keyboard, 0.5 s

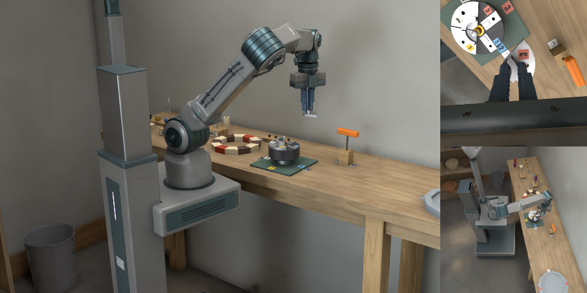R 273 517 1901, 0 100 -1, 94 0 34, 10. Base. Camera 720, -1 32 95, 100 4 0

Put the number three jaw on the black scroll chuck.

> a50 f63 w25 q25 x10
